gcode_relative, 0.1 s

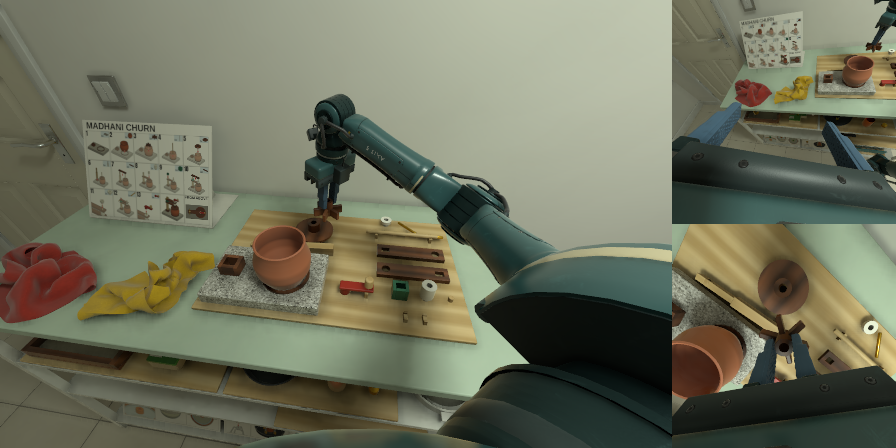R 563 -315 165, 13 2 -99, 22 -98 1, 22. L 305 306 403, 79 -34 -52, -56 -74 -37, 110. Base. Head -32 39. Camera 102 -46 520, 66 -42 -63, -53 -84 0

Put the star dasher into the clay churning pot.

T1 G91 G1 X-9.1 Y24.5 Z12.4 A-0.2 B-0.4 C6.0 S0.0
